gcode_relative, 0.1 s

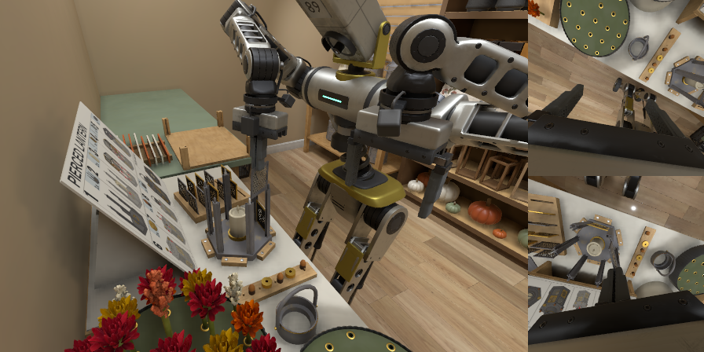R 383 78 259, 7 4 -100, -46 89 0, 2. L 306 352 311, 0 1 -100, 22 -98 -1, 110. Base. Camera 654 588 546, -43 -76 -48, -87 49 0

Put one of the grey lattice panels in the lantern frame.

T1 G91 G1 X-0.4 Y-0.5 Z-2.2 A0.0 B0.0 C0.0 S0.0
